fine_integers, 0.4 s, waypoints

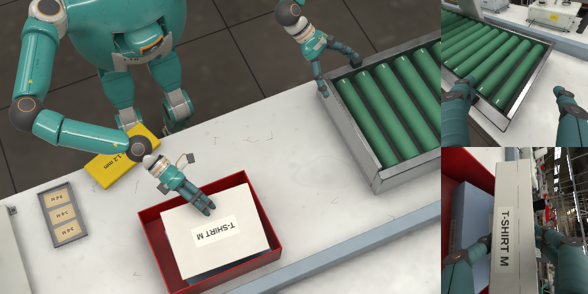R 726 -30 160, 79 46 -40, 44 2 90, 49, tips 0 -34 145, 12 32 146, -12 32 146. L 518 465 204, 63 43 -65, 53 -85 -6, 126, tips 0 75 145, 12 -74 147, -12 -73 147. Camera 1338 -212 1767, -42 16 -89, 39 92 -2
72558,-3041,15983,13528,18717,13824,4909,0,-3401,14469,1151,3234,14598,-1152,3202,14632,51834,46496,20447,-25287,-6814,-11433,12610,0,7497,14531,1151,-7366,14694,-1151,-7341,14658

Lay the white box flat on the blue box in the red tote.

72607,-3044,14832,13525,18710,13828,3460,0,-1429,13981,1151,1839,14291,-1152,1711,14229,51777,46493,20469,-25282,-6820,-11443,12610,0,7560,14553,1152,-7359,14700,-1151,-7368,14690
